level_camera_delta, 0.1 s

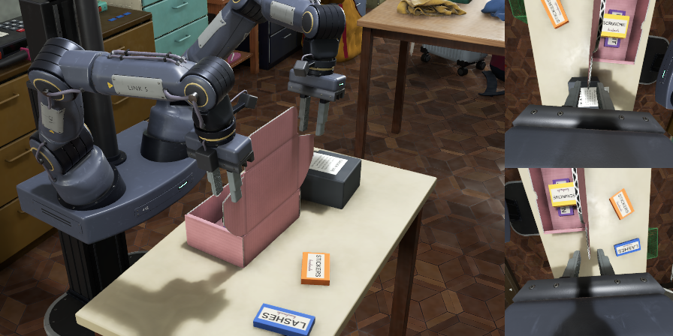R -59 608 974, 9 99 13, 82 0 -57, 32. L 114 608 1224, -9 99 -13, -82 0 57, 29. Base. Camera 1594, -1 50 87, 100 2 0

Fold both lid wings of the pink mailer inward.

R501521502494500503468 L498522498505500496471 B500500500
